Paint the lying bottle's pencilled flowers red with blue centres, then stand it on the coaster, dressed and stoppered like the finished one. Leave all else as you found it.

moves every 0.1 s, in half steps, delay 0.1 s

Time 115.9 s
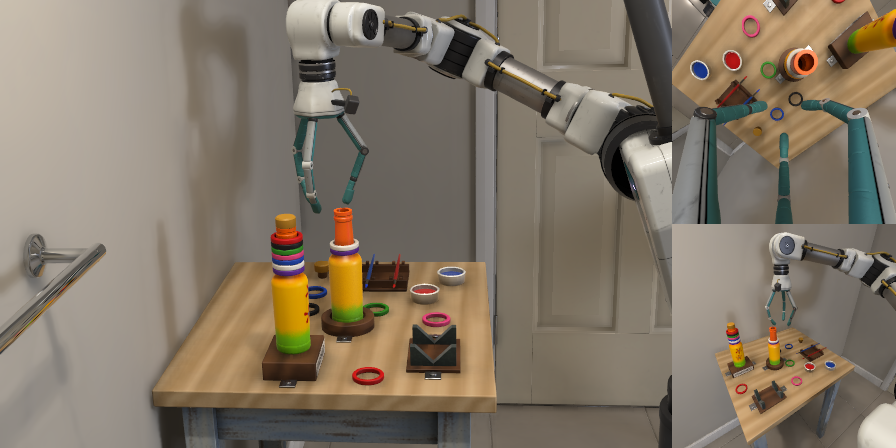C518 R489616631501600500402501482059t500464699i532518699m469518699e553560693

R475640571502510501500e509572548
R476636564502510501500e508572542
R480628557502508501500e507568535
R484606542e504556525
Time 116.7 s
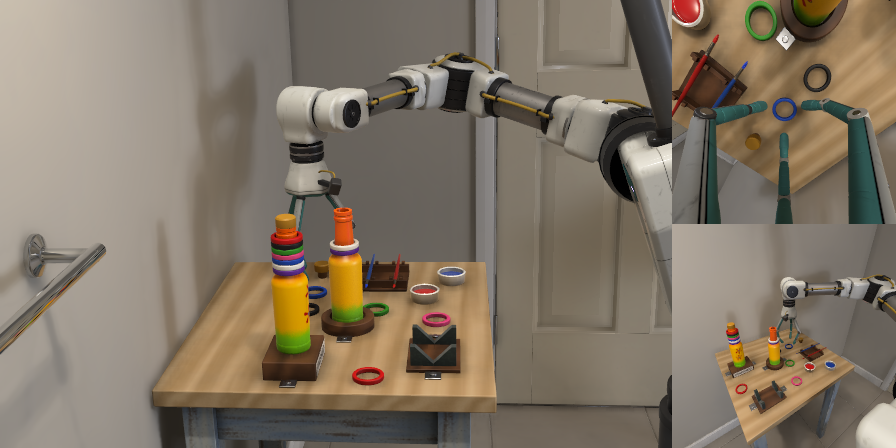C518 R483651647501600500400501490059t500464699i532518699m469518699e555578704

hold
hold
hold
R501506498t500501500i497498500m502499500
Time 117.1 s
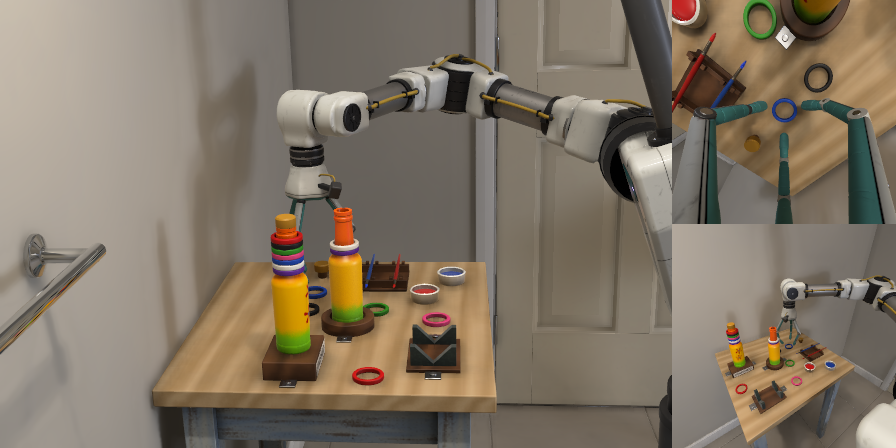C518 R483652647501600500400501490059t500464699i532518699m469518699e555579704

R500514500t500506500i492495499m508495499
R499528502t500501500i498499500m502499500
R497538500i501501500m498501500
R498538499m496502501
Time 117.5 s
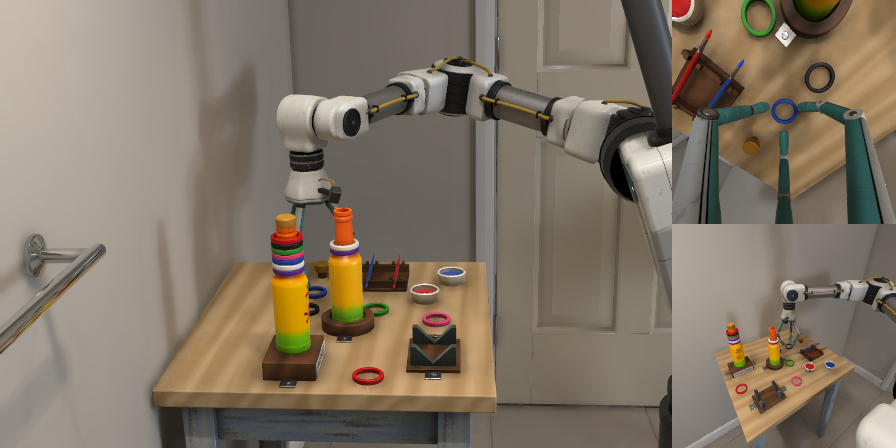C518 R483655647501600500400501490051t500467699i527516699m473516699e555580705

R500532497
R501518498
hold
hold
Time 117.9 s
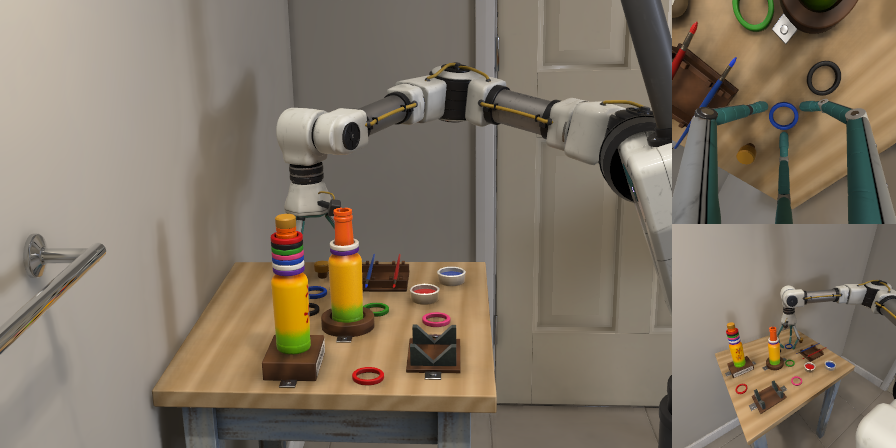C518 R482660647501600500400501490055t500465699i529517699m470517699e554583705

hold
Rt500504500i496498500m504497500
hold
Rt500504500i496498500
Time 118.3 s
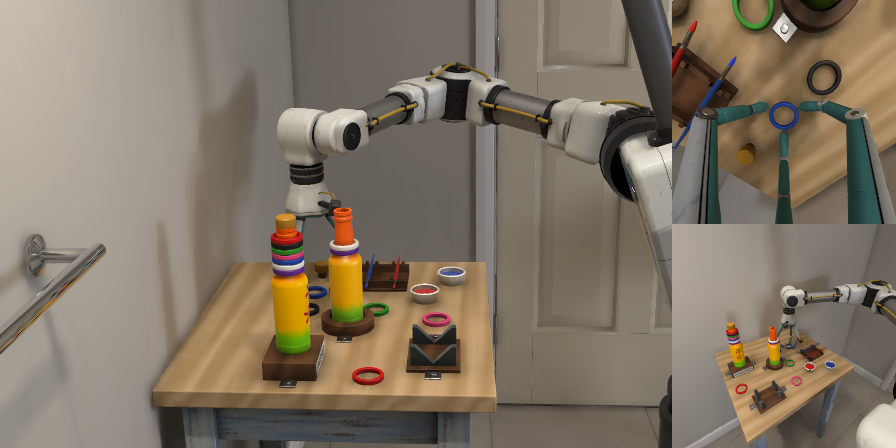C518 R482660648500600500400500490052t500468699i528516699m472516699e554583705

Rt500504500i496498500m504498500
R503500497500500500500t500504500i496498500m504498500
Rt500504500i496498500m504498500
Rt500501500i499499500m502499500
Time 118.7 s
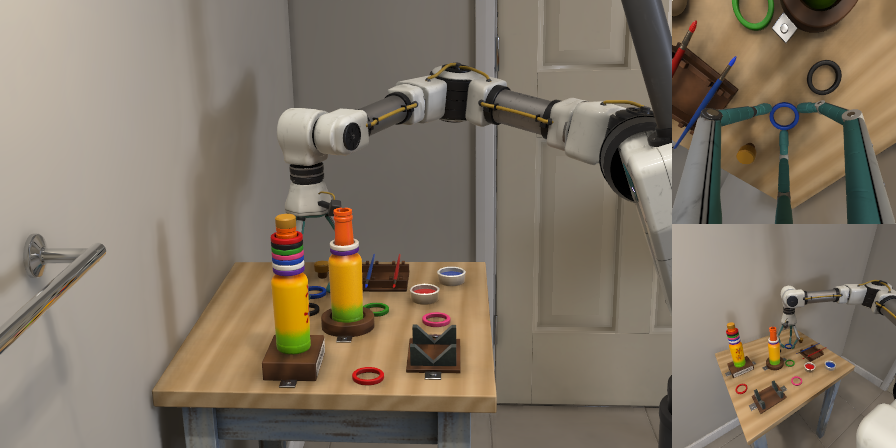C518 R482660647500600500400500490045t500472699i525515699m474515699e554583705

R501500498t500504499i493495498m508496498
Rt500509497i487492496m514492496
Rt500512497i484490495m517491495
R501492498i485491496m516491496
